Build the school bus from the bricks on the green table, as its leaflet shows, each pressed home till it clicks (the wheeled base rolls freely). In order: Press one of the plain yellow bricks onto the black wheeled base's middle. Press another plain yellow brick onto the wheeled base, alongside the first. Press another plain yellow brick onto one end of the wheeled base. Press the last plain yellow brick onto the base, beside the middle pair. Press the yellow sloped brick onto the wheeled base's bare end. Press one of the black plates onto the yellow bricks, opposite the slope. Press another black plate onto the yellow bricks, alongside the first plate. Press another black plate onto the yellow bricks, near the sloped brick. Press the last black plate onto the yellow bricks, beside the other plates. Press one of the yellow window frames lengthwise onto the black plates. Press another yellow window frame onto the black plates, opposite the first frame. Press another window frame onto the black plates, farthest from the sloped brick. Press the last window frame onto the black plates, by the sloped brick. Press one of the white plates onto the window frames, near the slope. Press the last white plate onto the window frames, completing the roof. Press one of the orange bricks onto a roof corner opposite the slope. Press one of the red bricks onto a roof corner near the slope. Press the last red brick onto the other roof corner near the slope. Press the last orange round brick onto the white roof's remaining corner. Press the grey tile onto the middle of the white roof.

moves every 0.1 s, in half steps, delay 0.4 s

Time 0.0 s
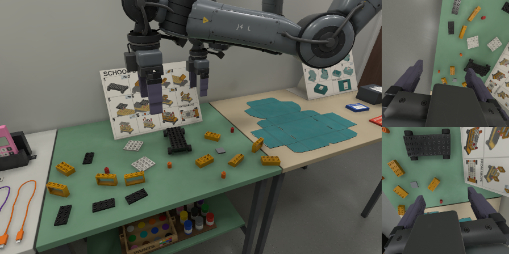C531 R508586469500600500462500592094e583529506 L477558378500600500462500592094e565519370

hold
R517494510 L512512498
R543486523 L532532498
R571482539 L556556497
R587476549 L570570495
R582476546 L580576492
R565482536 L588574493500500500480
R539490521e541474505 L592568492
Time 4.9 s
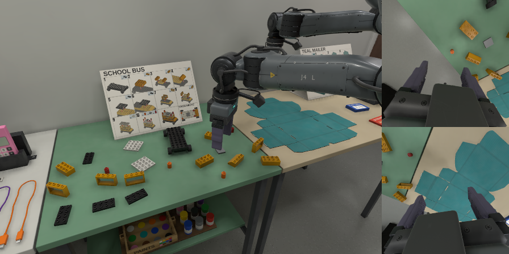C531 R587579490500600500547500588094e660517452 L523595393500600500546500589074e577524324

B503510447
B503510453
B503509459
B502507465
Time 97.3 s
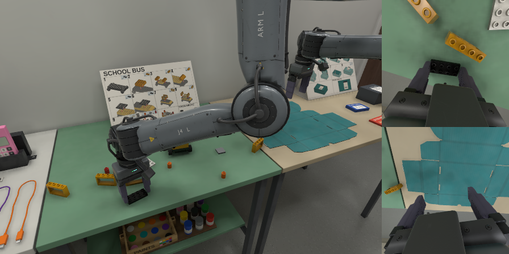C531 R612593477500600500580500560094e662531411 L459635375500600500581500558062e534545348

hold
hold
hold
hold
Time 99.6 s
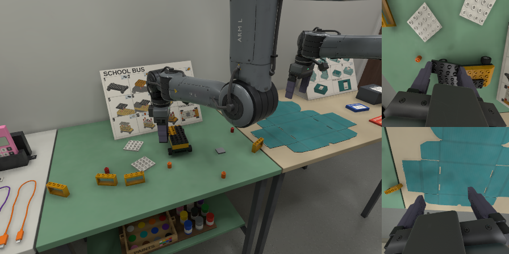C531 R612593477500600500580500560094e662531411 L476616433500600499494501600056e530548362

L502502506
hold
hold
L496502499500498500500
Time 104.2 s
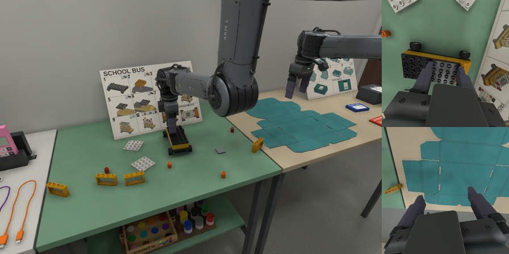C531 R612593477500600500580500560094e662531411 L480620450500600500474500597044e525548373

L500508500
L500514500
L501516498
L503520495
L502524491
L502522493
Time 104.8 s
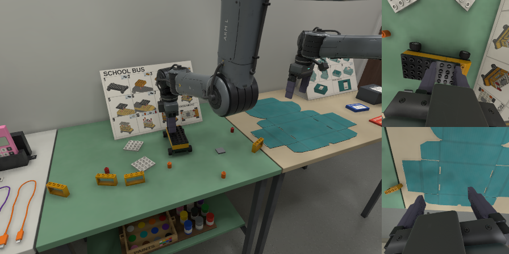C531 R612593477500600500580500560094e662531411 L480621450500600500474500597038e525548373

L502522491
hold
L503514489
L503504489
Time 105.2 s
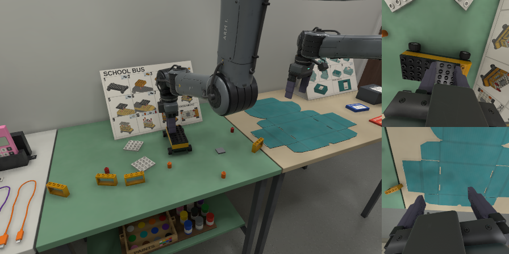C531 R611593477500600500580500560094e662531411 L480621451500600501474499597038e525548374

L502502493
hold
hold
hold
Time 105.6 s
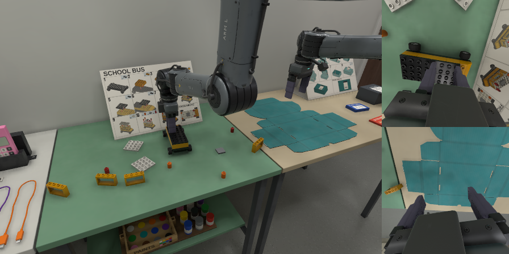C531 R611593477500600500580500560094e662531411 L480621451500600500474500597038e524548374

hold
hold
L501498498
L503492497
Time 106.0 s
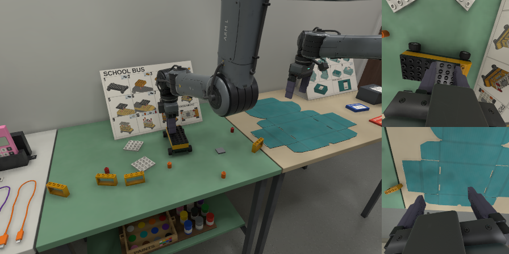C531 R612593477500600500580500560094e662531411 L480621450500600500474500597038e525548373

L520480497500508500500
L542472495500516500535
L574484491500526500500
L604500487500534500500
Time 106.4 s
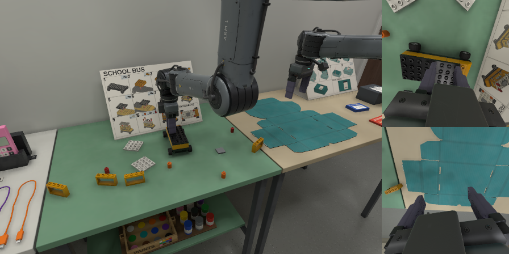C531 R612593477500600500580500560094e662531411 L480621450500600500474500597038e525548373

L618508484500538500500
L620510483500540500500
L618510484500542500500
L618510486499544498500
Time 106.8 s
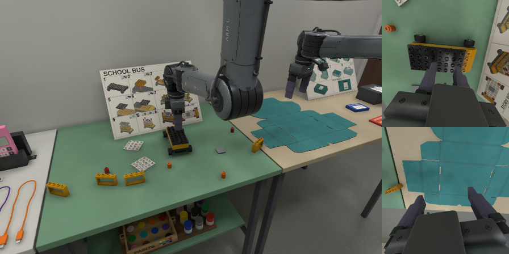C531 R611593477500600500580500560094e662531411 L490617449500600500486500599039e527548367

L620510485499544498500
L620510485500540500500
L618512484500540500500
L616512486499544498500
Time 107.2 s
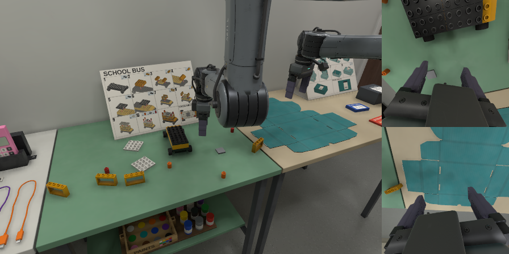C531 R612593477500600500580500560094e662531411 L516619445499600500516500599073e526547357

L612510487499542498500
L604508487499534498500
L578506490500520500500
L550504495
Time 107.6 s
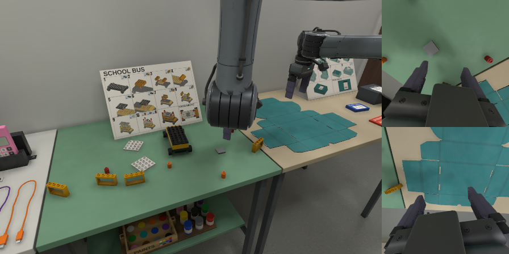C531 R612593477500600500580500560094e662531411 L543621442499600500547500588073e521547356

L524502498
hold
hold
hold
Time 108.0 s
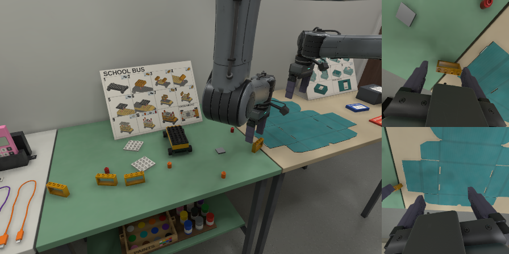C531 R612593477500600500580500560094e662531411 L565623439499600500568501574073e521548362

L500518500e501500502
L500538500499498498500e503500505
L498538501e506502507
L498530501e505502505
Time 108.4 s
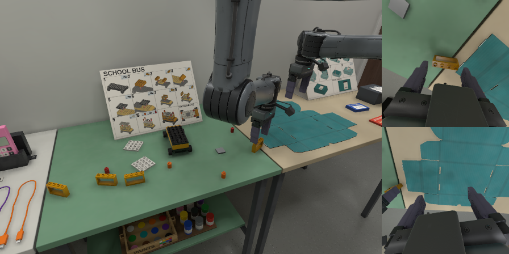C531 R612593477500600500580500560094e662531411 L568623438499600500568501574073e522548363

L500520500e505500503
L500510500e502500501
L500504500
hold
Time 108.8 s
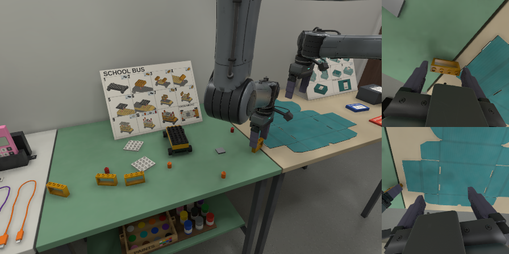C531 R612593477500600500580500560094e662531411 L568629439500600500567500574073e523548365

L500500500500500500479
hold
hold
hold
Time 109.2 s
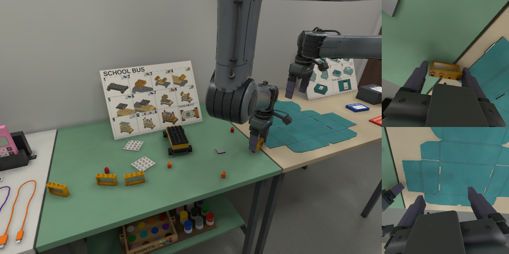C531 R612593477500600500580500560094e662531411 L568632438500600500567500574073e523549365

hold
hold
hold
hold
L500484500
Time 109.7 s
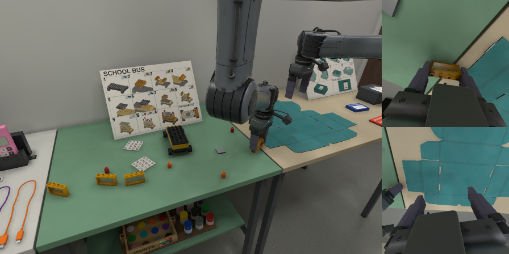C531 R612593477500600500580500560094e662531411 L568632438500600500567500574063e523549365

L496468501
L478460502500490500500
L453460504501478502500
L421466506500466500500
L393474509500458500500
L380480509500454500500
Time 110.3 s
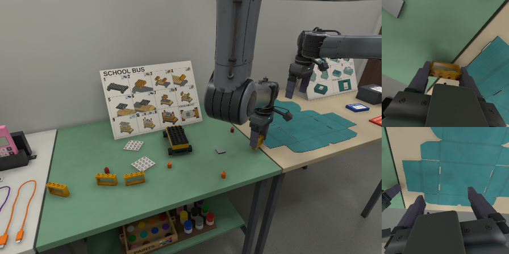C531 R612593477500600500580500560094e662531411 L567628439500600500566500575063e523548364

L379480511501452502500
L381480511499452502500
L379480513498452501500
L381480512500452500500
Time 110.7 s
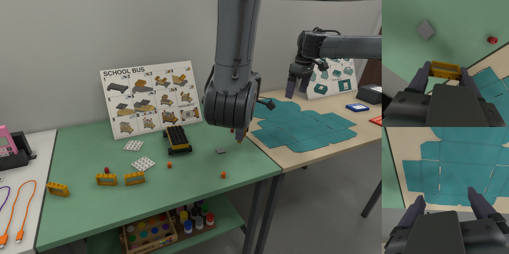C531 R612593477500600500580500560094e662531411 L548620440501600500543500590063e521548357

L383482510501452502500
L385488510501456502500
L395496511501462502500
L424504510501476502500
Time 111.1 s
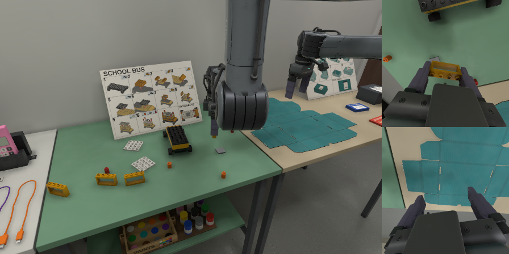C531 R612593477500600500580500560094e662531411 L521616443501600500507500600063e526547353

L452510506500490500500
L478508502
L494502500
hold
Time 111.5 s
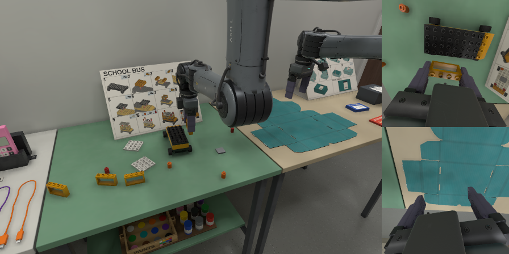C531 R612593477500600500580500560094e662531411 L497614445500600500476500597063e529548360

hold
L500504500
L500506500
L500506500
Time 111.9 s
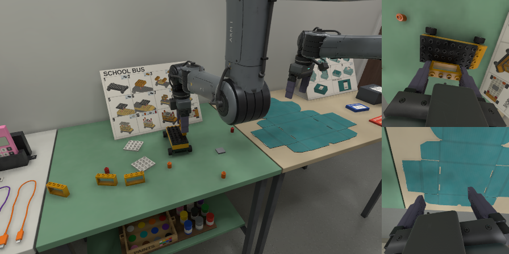C531 R612593477500600500580500560094e662531411 L492615445501600500474500597063e528548363

L500504500
L500504500
hold
L500502500
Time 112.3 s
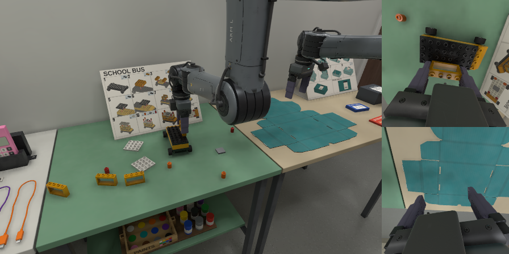C531 R612593477500600500580500560094e662531411 L492616445501600500474500597063e529548363

L500502500
L500502500
hold
L500502500
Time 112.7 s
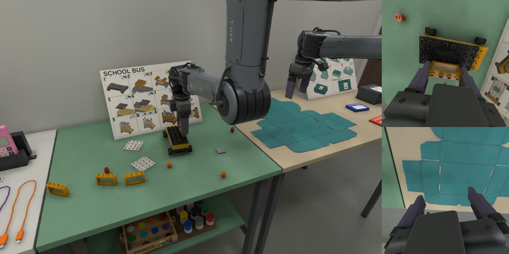C531 R612593477500600500580500560094e662531411 L492617445501600500474500597063e529548363

hold
hold
L500506500
L500512500
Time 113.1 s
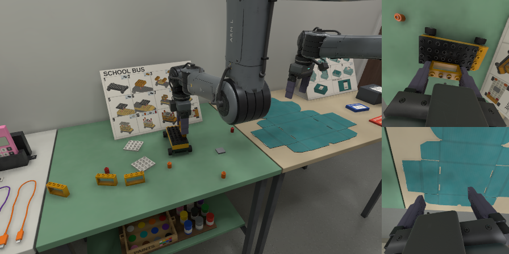C531 R612593477500600500580500560094e662531411 L492617445501600500474500597063e529548364

L499514498
L501516496
L501514496
L501512496
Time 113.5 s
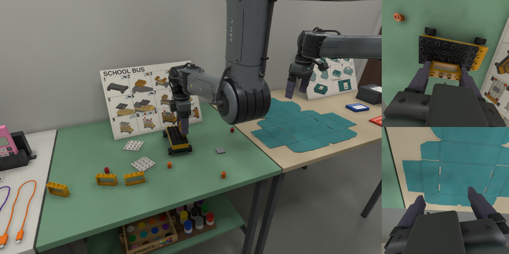C531 R611593477500600500580500560094e662531411 L492617445501600500474500597063e529548364

L501508496
L501502496
L501500496
hold
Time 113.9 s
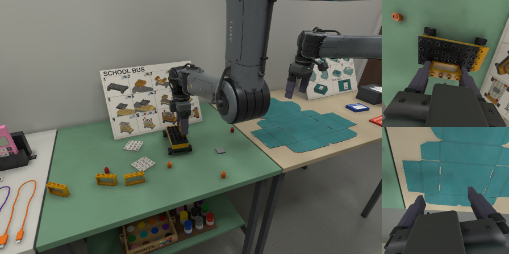C531 R611593477500600500580500560094e662531411 L492618446501600500474500597063e529548364

hold
hold
L500500500500500500510
L500500500500500500509
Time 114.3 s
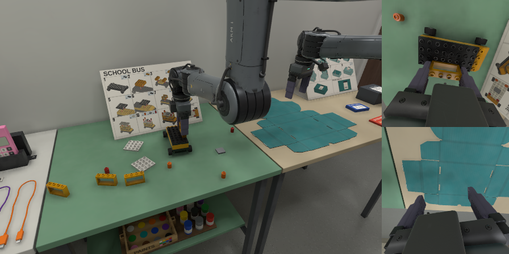C531 R612593477500600500580500560094e662531411 L492618445501600500474500597063e529548364

hold
hold
hold
hold
hold
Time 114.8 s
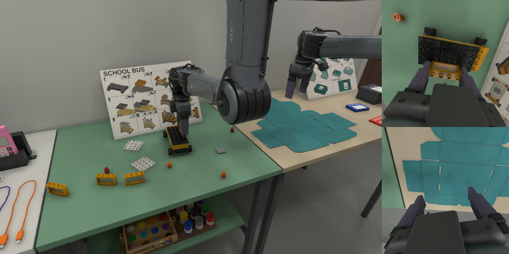C531 R612593477500600500580500560094e662531411 L492618445501600500474500597063e529548364

hold
L500474500
L497448497500502500500
L488448485500514500500
L477464467498530501503
L462486442498548501500
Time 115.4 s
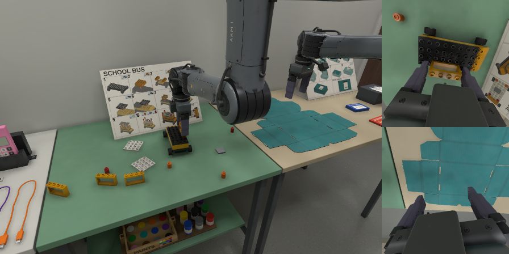C531 R612593477500600500580500560094e662531411 L492618445501600500474500597072e529548364

L446504421500564500500
L440518412500574500500
L440526412500576500503
L440532412500576500500
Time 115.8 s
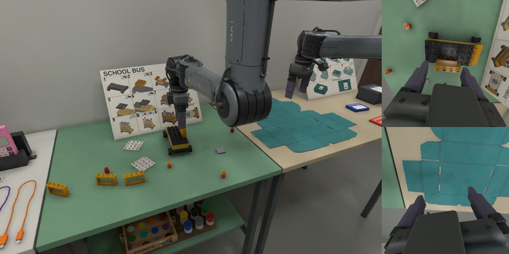C531 R612593477500600500580500560094e662531411 L490608441500600500485500599072e528548360

L440534412500576500500
L438532413501576502500
L438532413501574502500
L443530418498570501500
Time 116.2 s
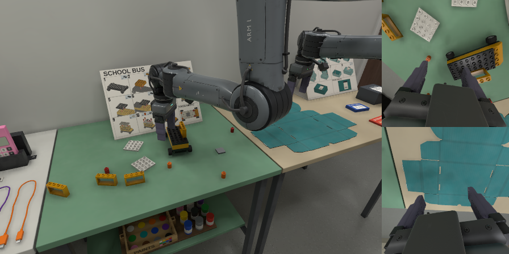C531 R612593477500600500580500560094e662531411 L477611423500600500538500593075e537547357

L450526428498560501500e457504486
L461520446500536500500
L474512463500512500500
L489506482
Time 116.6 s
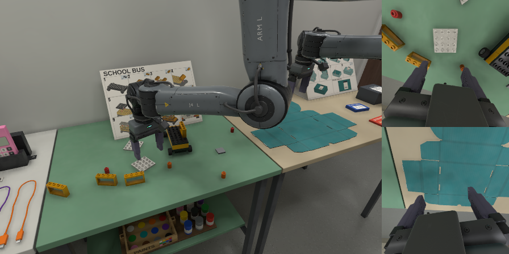C531 R612593477500600500580500560094e662531411 L464618403500600500583500556075e539547359

hold
L500500500
hold
L501504502
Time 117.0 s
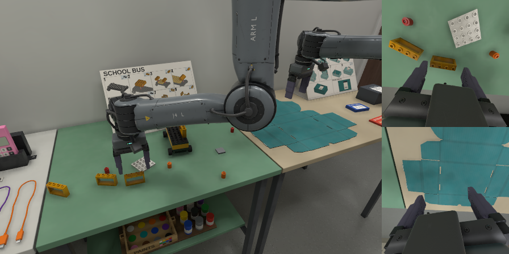C531 R611593477500600500580500560094e662531411 L455623391500600500595500530075e531547357

L501520502
L500536500500502500500
L499538498
L499530498
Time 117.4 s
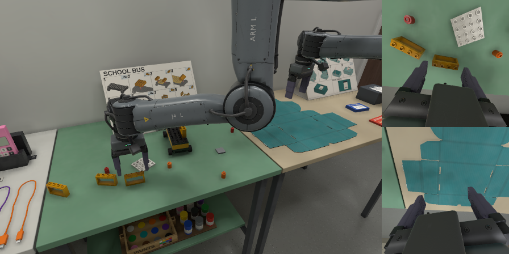C531 R612593477500600500580500560094e662531411 L454623390500600500595500530075e531547357

L500518500
L500510500
hold
hold
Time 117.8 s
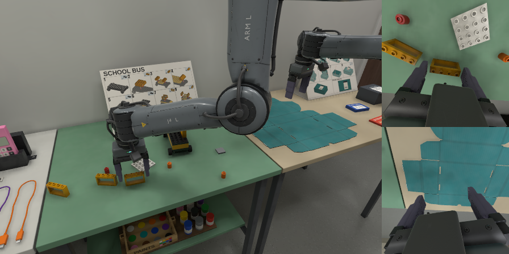C531 R612593477500600500580500560094e662531411 L454630390500600500596500529075e528547353

L501500502500500500478
hold
hold
hold
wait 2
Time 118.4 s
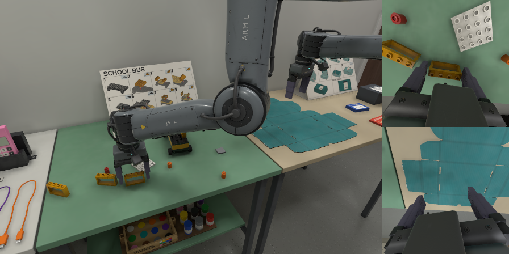C531 R612593477500600500580500560094e662531411 L455632390500600500596500529075e527547352

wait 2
L500486500
L501468502500496500500
L511456518500478500500
L521450542500458500500
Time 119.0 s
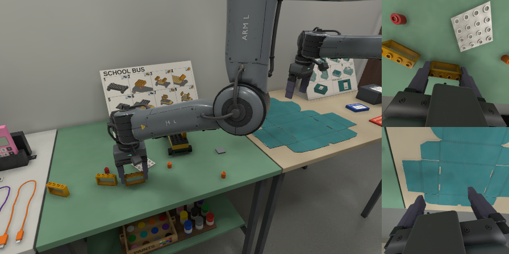C531 R612593477500600500580500560094e662531411 L455632390500600500596500529063e526547352

L535450571500436500500
L547454593500418500500
L553458600500412500500
L553458600500412500500
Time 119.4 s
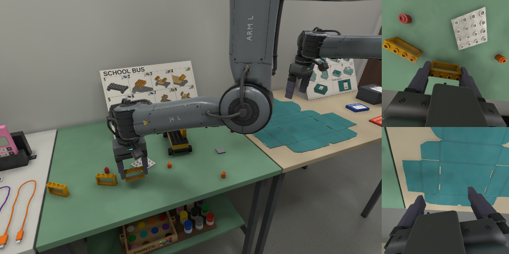C531 R611593477500600500580500560094e662531411 L455626392500600500593500536063e531547355

L552458602500410500500
L549458601500412500500
L548462595501418498500
L543470584501428498500
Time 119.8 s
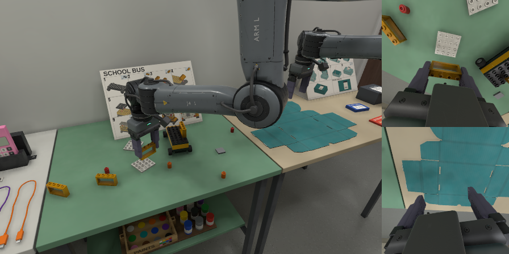C531 R612593477500600500580500560094e662531412 L465616411500600500558500581063e538547360

L532490560500454500500
L518506537500482500500
L508508516
L503504505
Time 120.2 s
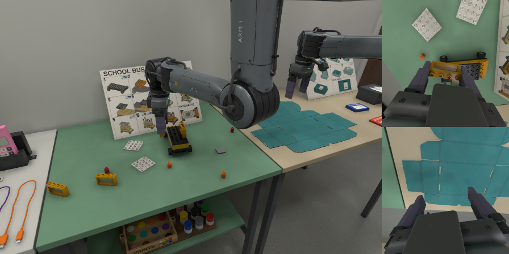C531 R612593477500600500580500560094e662531411 L476606432500600500496500600063e531548360

hold
hold
L500520500500498500500
L500540500
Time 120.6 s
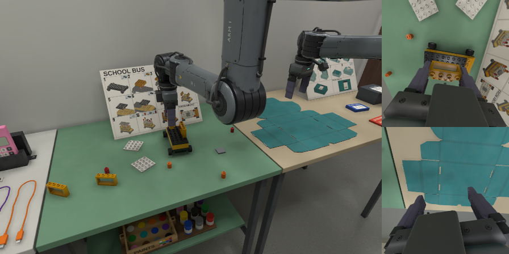C531 R612593477500600500580500560094e662531411 L481606442500600500475500597063e526548364

L500542500
L500534500
L500524500
L500514500
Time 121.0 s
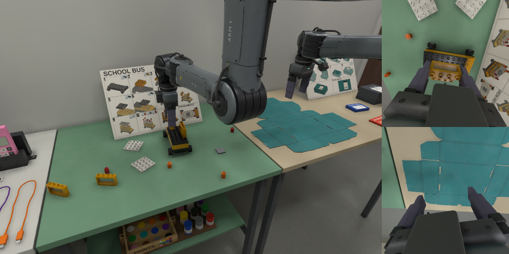C531 R612593477500600500580500560094e662531411 L481608442500600500474500597063e527548364

L500508500
L500504500
L500502500
L500504500
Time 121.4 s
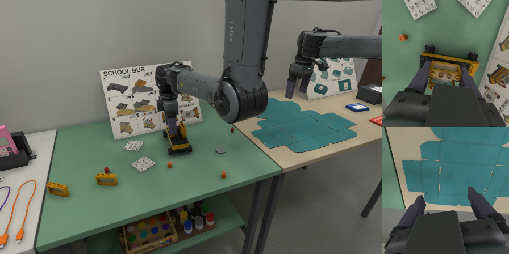C531 R612593477500600500580500560094e662531411 L481616442500600500474500597063e528548366

hold
hold
L501502498
hold
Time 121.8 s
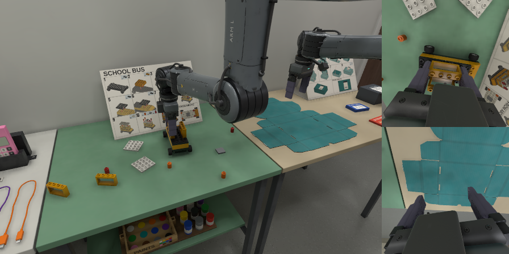C531 R612593477500600500580500560094e662531411 L481617442500600500474500597063e528548366

hold
L500502500
L500504500
L500508500
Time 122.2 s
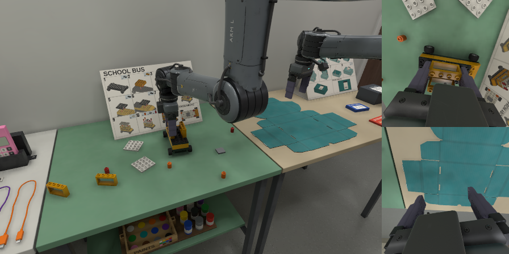C531 R611593477500600500580500560094e662531411 L481617442500600500474500597063e528548366

L502512499
L501514498
L501516498
hold
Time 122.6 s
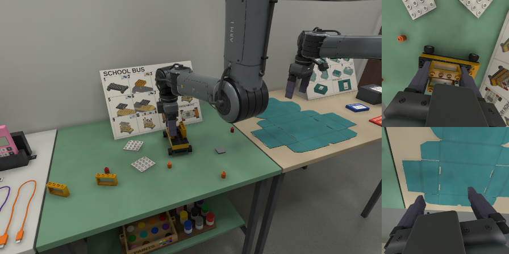C531 R612593477500600500580500560094e662531411 L481617442500600500474500597063e528548366

hold
L502508493
L502502493
L503500495
